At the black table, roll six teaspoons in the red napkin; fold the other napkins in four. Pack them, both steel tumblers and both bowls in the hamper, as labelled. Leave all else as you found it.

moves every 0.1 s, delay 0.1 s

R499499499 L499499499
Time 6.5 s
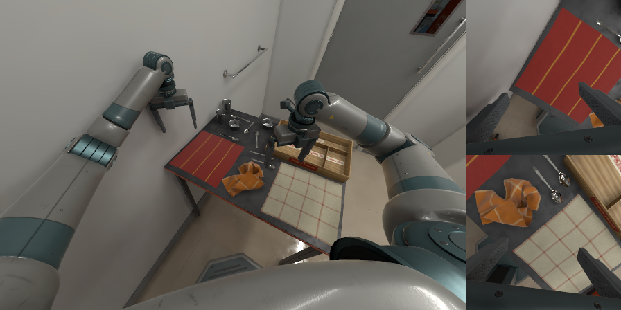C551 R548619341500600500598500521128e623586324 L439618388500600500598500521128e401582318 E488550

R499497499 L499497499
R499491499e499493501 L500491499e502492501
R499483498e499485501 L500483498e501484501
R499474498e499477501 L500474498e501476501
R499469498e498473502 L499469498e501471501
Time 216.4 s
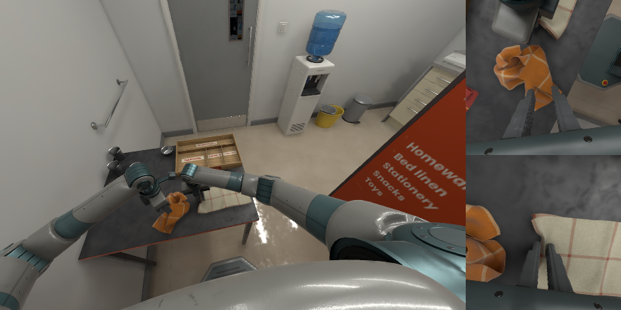C551 R456707343503600500598497520013e535630317 L425674316500600500566500425031e365618259 E488550

R506501500
R506501500
R506501500
R506501500
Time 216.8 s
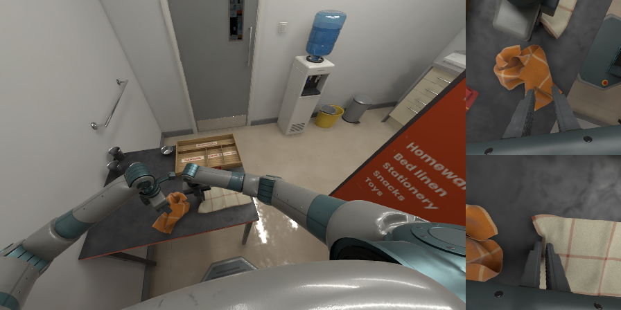C551 R457707343503600500598497520009e536630317 L425674316500600500566500425031e365618259 E488550

hold
hold
hold
hold
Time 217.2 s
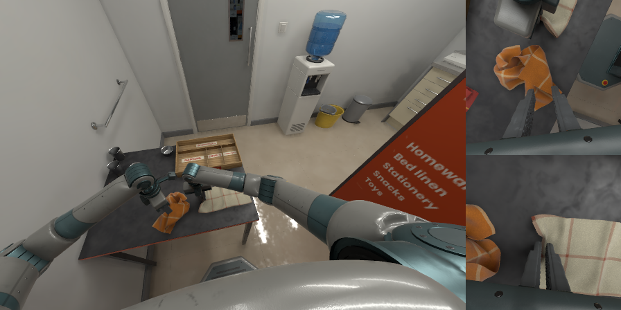C551 R458707343503600500598497520009e537630317 L425674316500600500566500425031e365618259 E488550

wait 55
R503495500
R504488500
R505480500500500500495e506494508
R504474500e507492510
R506473500500500501500
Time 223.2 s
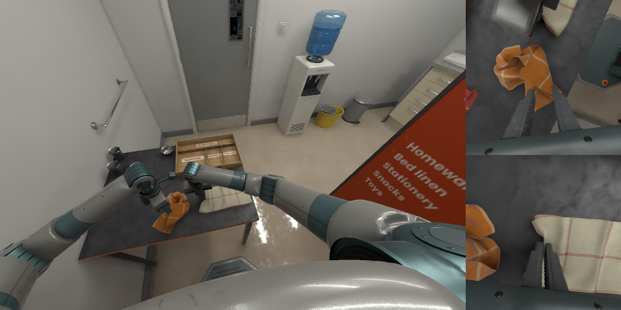C551 R459704343503600500598497520004e538630318 L426674316500600500566500425031e365618258 E488550

R508473501
R512474501
R513475502500500501500
R513478502500500501500
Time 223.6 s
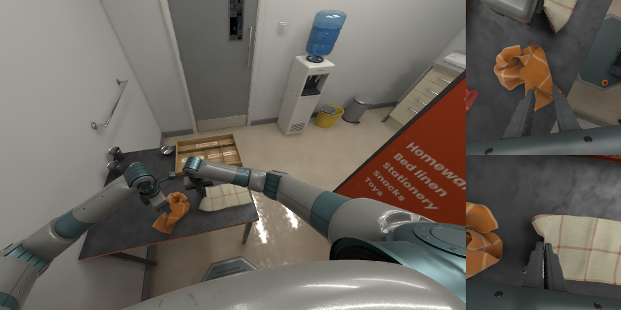C551 R461696343502600500598498520004e542628321 L425674316500600500566500425031e365618258 E488550

R512481502
R509484500499500501500
R507488500
R505492500
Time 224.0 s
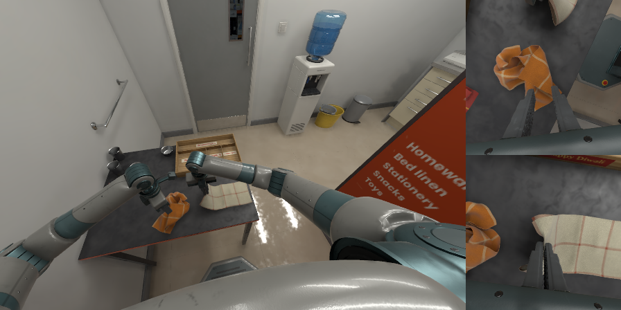C551 R465689344501600500598499520004e547627323 L425674316500600500566500425031e365618258 E488550

hold
hold
hold
hold
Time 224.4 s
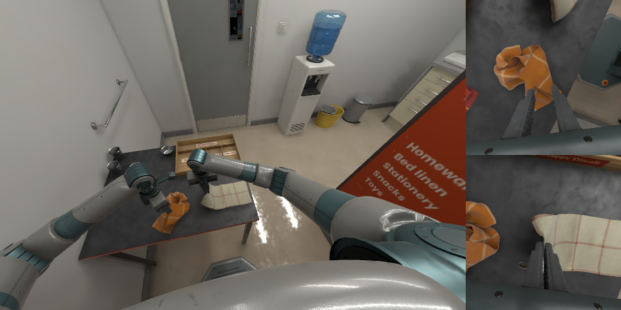C551 R466687344501600500598499520004e548626323 L425674316500600500566500425031e365618258 E488550

hold
hold
hold
R506497500500500503500
R511494501499500505500
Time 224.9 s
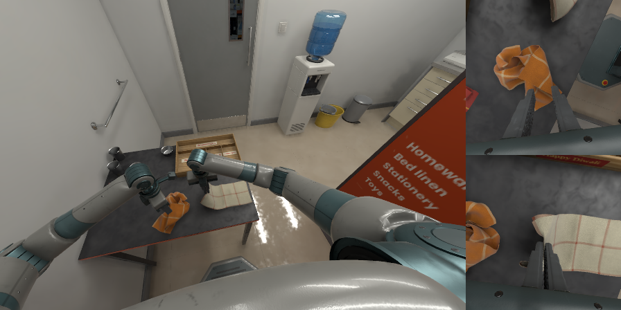C551 R466687344501600500598499520004e548626323 L425674316500600500566500425031e365618258 E488550

R519490503499500507500
R523488504498500508500
R526488505498500509500
R526489505498500510500
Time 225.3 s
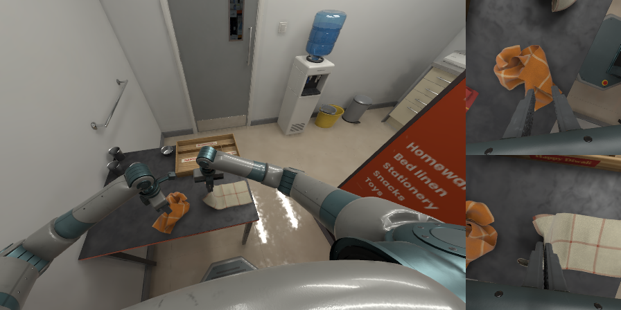C551 R471684346493600499598507520004e556627323 L425674316500600500566500425031e365618258 E488550

R527491505498500510500
R528493505498500509500e542498496
R528495505498500509500
R528497504498500509500
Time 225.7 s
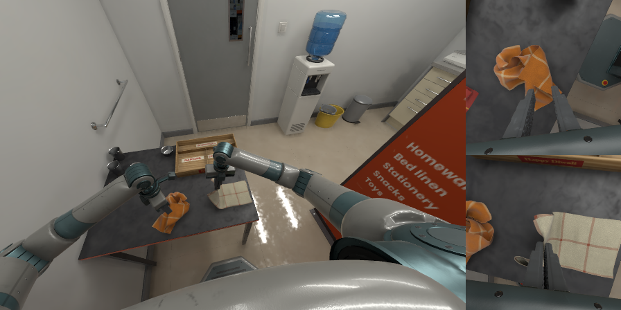C551 R480681348482598496596519520004e570628322 L425674316500600500566500425031e365618258 E488550

R528499505498500510500
R528501505498500509500
R527505505498500509500
R526508504498500509500
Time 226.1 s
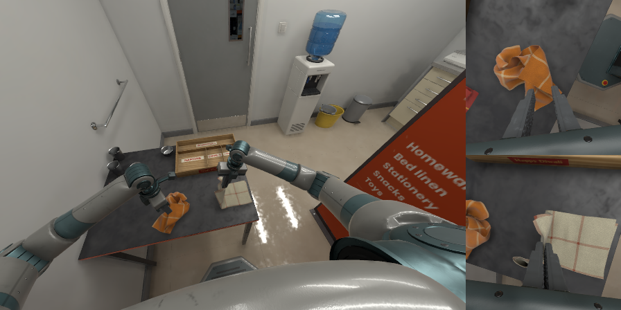C551 R489681349471596494594529519004e584627318 L425674316500600500566500425031e365618258 E488550

R526510504498500510500
R526510504498500510500
R526512504498500509500
R524513504499500509500
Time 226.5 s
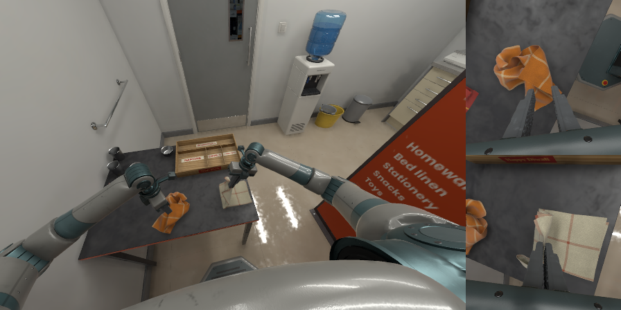C551 R498685351461592492590540518004e595627313 L425674316500600500566500425031e365618258 E488550

R522516504499500509500
R521517504499501509500
R521519503499501508500
R520519503498501508500
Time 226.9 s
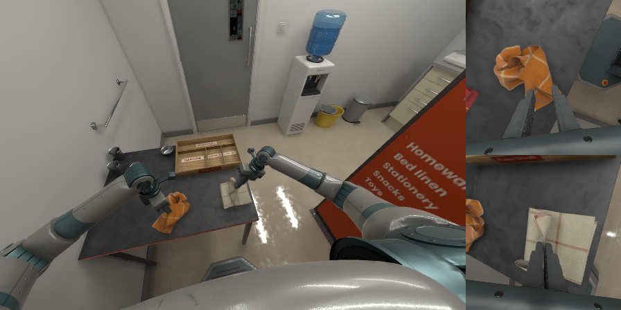C551 R505690353452587490585549517004e603627307 L425674316500600500566500425031e364618258 E488550

R519520503499500508500
R517520503499500507500
R515519502499500507500
R512517501499500505500
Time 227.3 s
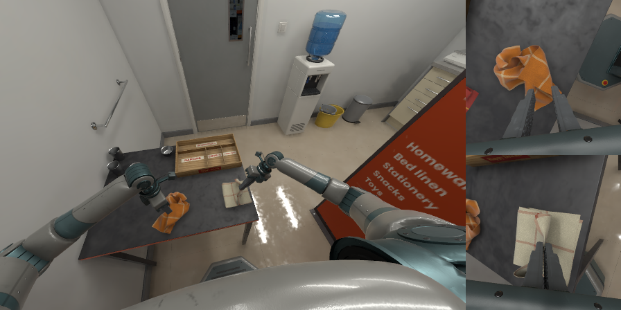C551 R511697354444582489581557516004e608628302 L425674316500600500566500425031e364618258 E488550

R509513501499500505500
R506509501
R503505500
hold
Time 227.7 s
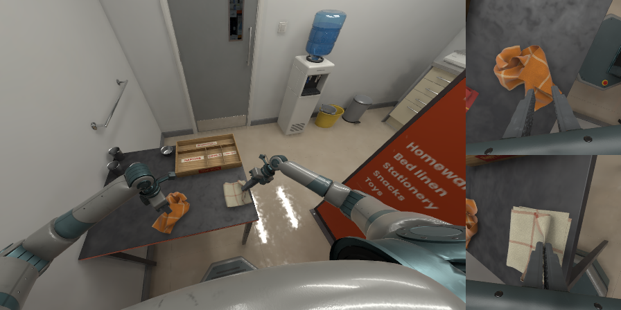C551 R514702355440579488578561516004e609629300 L425674316500600500566500425031e364618258 E488550

R501500499
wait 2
R502500500
R504500500
R505501501
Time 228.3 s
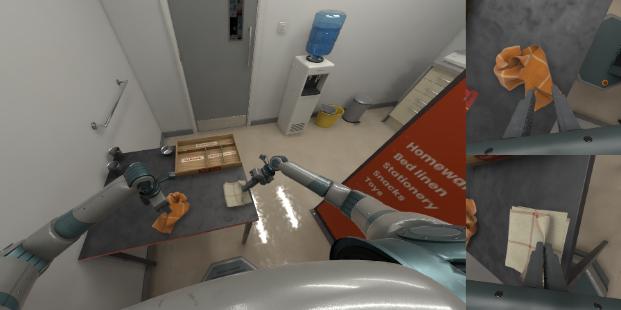C551 R515703355440579488578561516004e609629300 L425674316500600500566500425031e364618258 E488550

R506501501
R505501501
R506501500500500501516
R505500500
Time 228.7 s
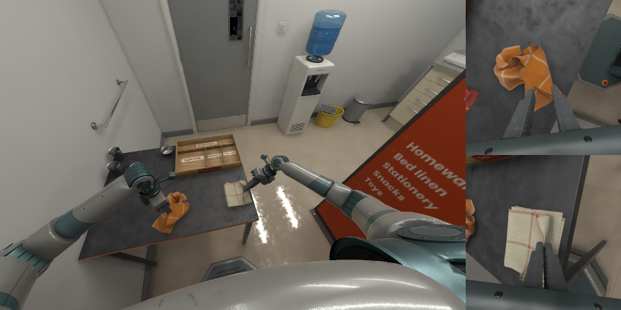C551 R517703355440579488578561516004e609629299 L425674316500600500566500425031e364618258 E488550

R504498500
R503497500
hold
R502498500
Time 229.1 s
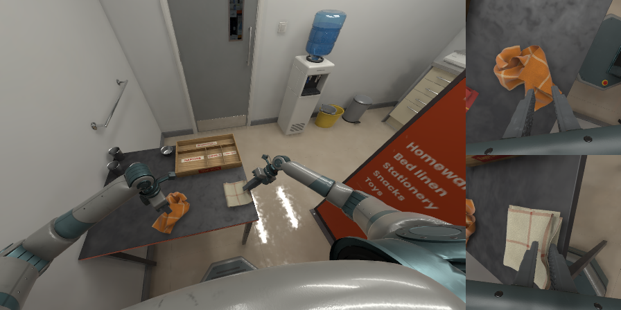C551 R518703356439579488577562516020e610629299 L425674316500600500566500425031e364618258 E488550

R502498500
R506498500
R509498501
R512499501
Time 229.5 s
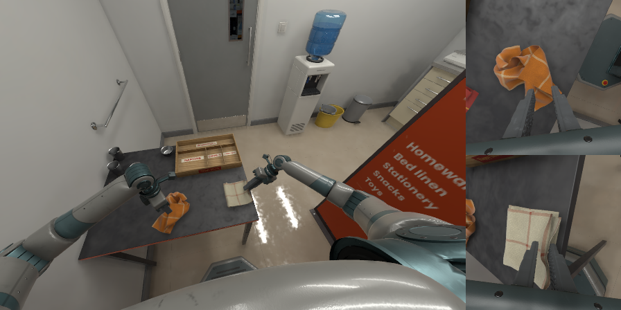C551 R519703356440579488577562516020e610628299 L425674316500600500566500425031e364618258 E488550

R513499502
R513499502
R513499502
R513499501
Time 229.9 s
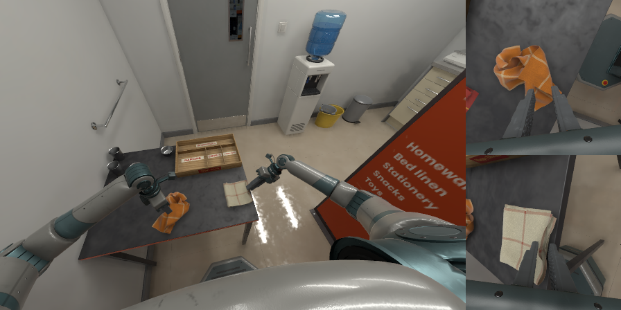C551 R523703357439579488577562516020e612627299 L425674316500600500566500425031e364618258 E488550

R513498501
R513498501
R512498502
R509499501
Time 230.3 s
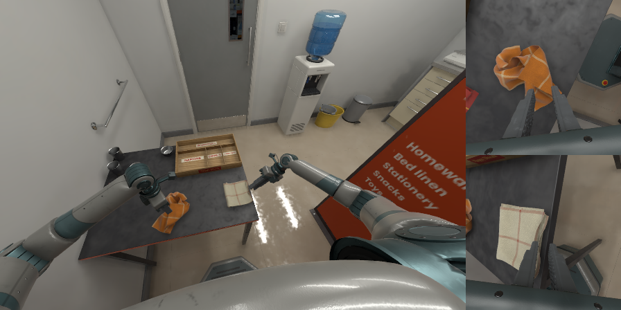C551 R528702358439579488577562516020e615626298 L425674316500600500566500425031e364618258 E488550

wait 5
R499499499
hold
hold
R499493498 L500500499500497500500
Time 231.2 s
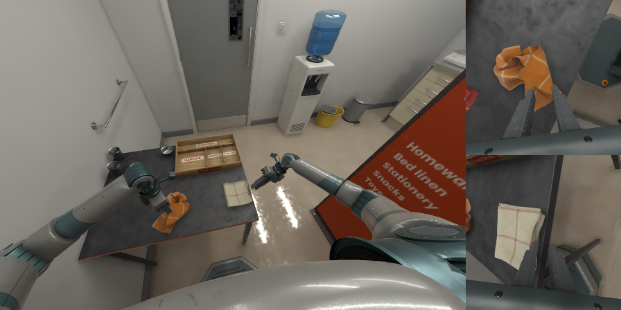C551 R529702358440579488577562516020e615626298 L425674316500600500566500425031e364618258 E488550

R498487498 L499500499500494500500
R497479498 L499501499500491500500
R496475498501499500500 L498502499500488500500
R494474498502498501500 L498503498500484500500
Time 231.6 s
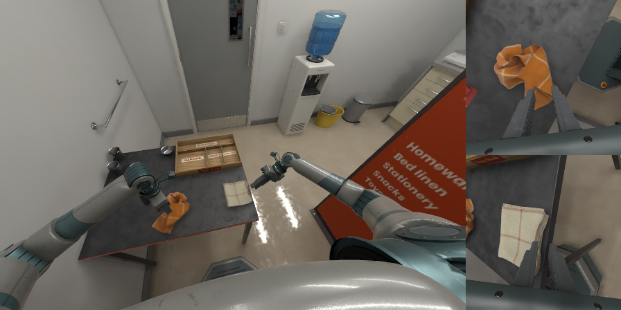C551 R529699358440579488577562516020e616625298 L425674316500600500570500429031e365619258 E488550

R493477498504496502503 L497504498500481500500
R491481498507494503500 L497504498500479500500
R490485497509491505505 L497504499500478500500
R488487497512489506500 L497504498500478500500
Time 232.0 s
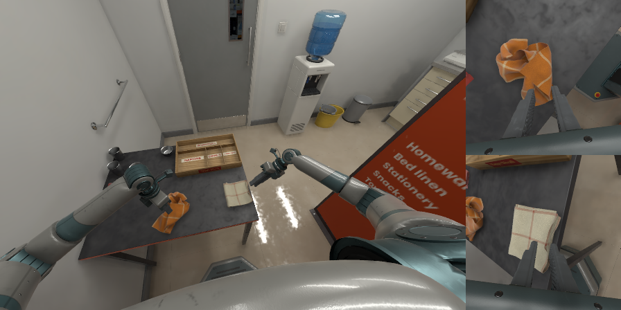C551 R526691357439578489576562521023e619623298 L424675316500600500583499445031e366621256 E488550

R487488496513488507500 L497504499500478501500e502503497
R487488496514487506500 L497504498500478501500e501502497
R487489496514487507505 L497504498500478501500
R487489496514487507500 L497504498500477500500
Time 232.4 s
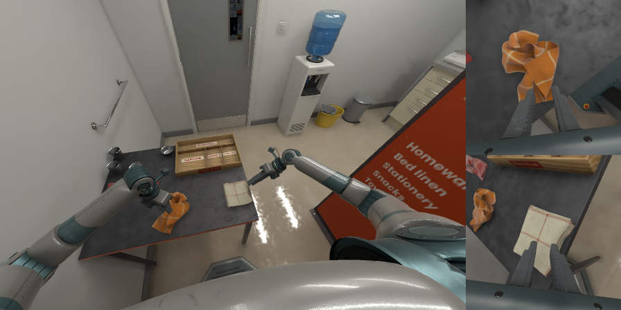C551 R522688356435575491567563540025e619623297 L423677316500600499595500468031e367623254 E488550

R487488496513487507500 L497504498500477500500
R487487496514487507500 L497504499501477500500e501503496
R487488495514487507504 L497505498501478500500e497498498
R487489495514487507500 L496504499501478500500e497498499
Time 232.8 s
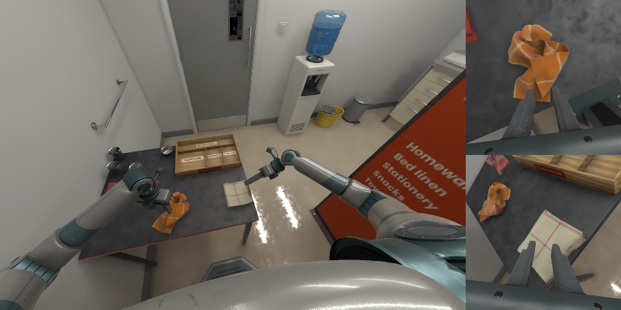C551 R518684356430571493555560559030e619624296 L422679316500600499600500494031e368625252 E488550

R487488495513488507500e498501501 L496504499500478500500e501502497
R487488495513488507500 L496504498500477500500
R487488495514488506504 L496504498500477500500
R487489495514487506500 L494506497500477500500
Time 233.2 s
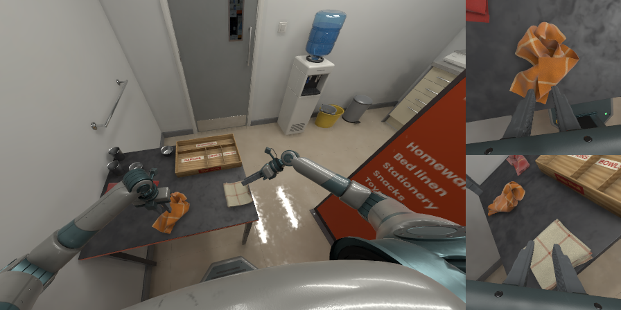C551 R514680354426567493540553575034e619624295 L421680316500600500598500520031e367625251 E488550

R487488495514487507500 L492508495500478500500
R487488495514487507500 L488510494500478500500
R487488495514487507505 L486511493500478500500
R487488495514487507500 L484511493500478500500
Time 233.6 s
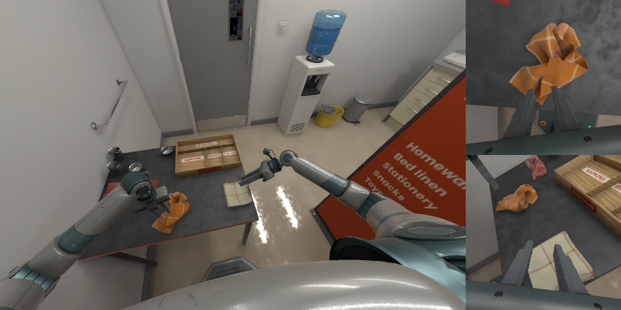C551 R509677353422562492524542588038e618625295 L418683315500600500589500545031e369627247 E488550

R487488495514487507500 L483512492500478500497
R487488495513488507500 L483512493500477501500
R488488495513488506504 L483512493501477501500
R489489495512488506500 L484511493500478501500
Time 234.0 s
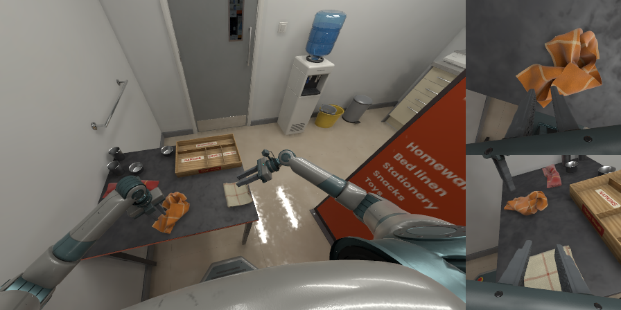C551 R505673352419557490508528596043e616627295 L413687313501600500574500567028e369629241 E488550

R490490495512489506500 L485511493500479500500
R490491495511490505500 L486510494500481500500
R491492496510491505500 L488509494500483500500
R492492496508492504500 L489508495501485500500
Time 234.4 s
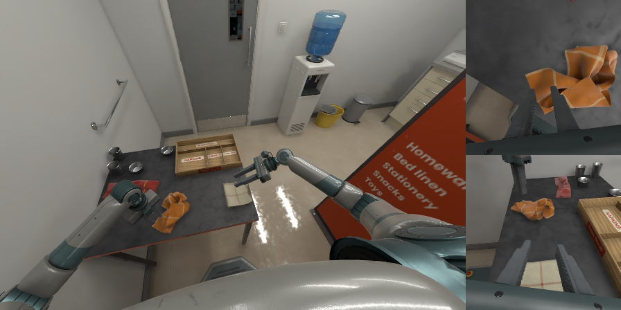C551 R501670350417554487493514599047e614628296 L408691311500600499555500583028e369631235 E488550

R494493497507493504503 L491509495500487500500
R495494497506494503500 L493510496500491501500
R496495497506495503500 L496511497500494501500
R496496498504496502500 L498510498
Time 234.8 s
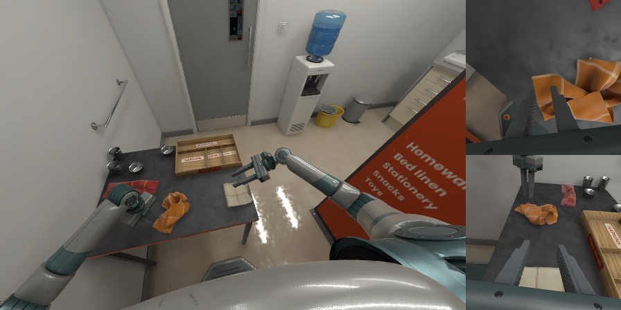C551 R499668349416551484484505599050e613629297 L404694309501600500541500591028e370632232 E488550

R497497498503497502500 L499509499501498500500
L499505499
L500502499500499500500
hold
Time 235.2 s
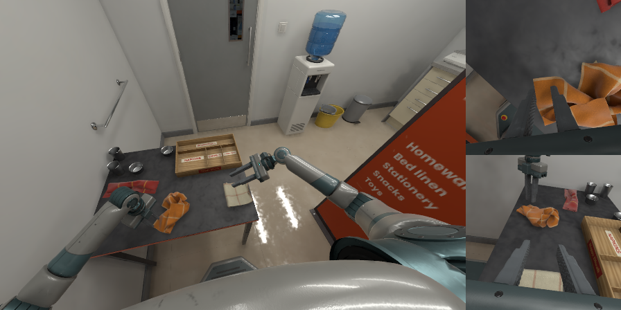C551 R498667349415550482480500598050e612629297 L404698309500600500538500592028e371632230 E488550

hold
hold
L500505499
L500511499
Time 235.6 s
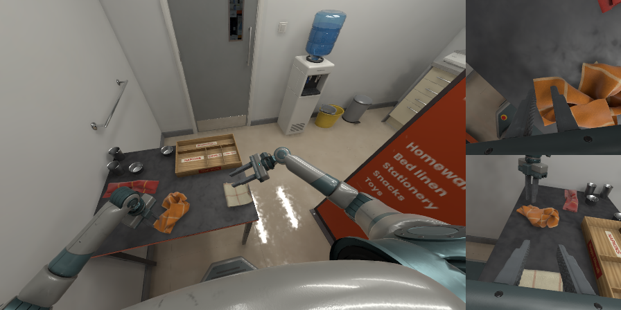C551 R498667349415550482480500598050e612629297 L404698309500600500538500593028e371633231 E488550

L501516498
L501517499
L501514499
L500511499
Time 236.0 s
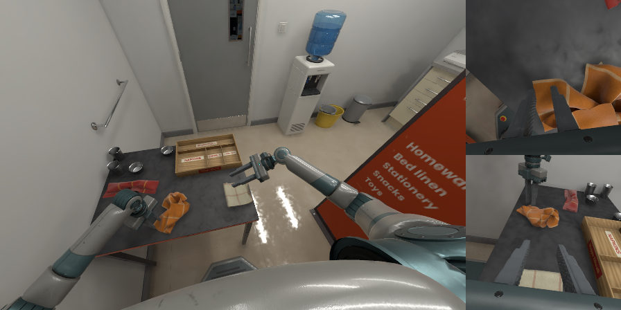C551 R498667349415550482480500598050e612629297 L404703309500600500538500593028e372634230 E488550

L500508499
L500507499
L500506499
L500505499
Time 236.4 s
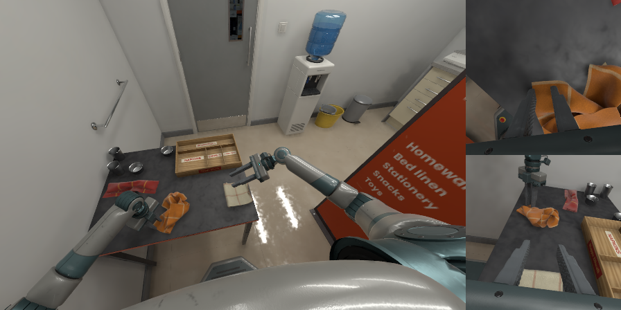C551 R498667349415550482480500598050e612629297 L404706309500600500538500593028e373635230 E488550

L500503499e499499502
L500503499
hold
L500502499
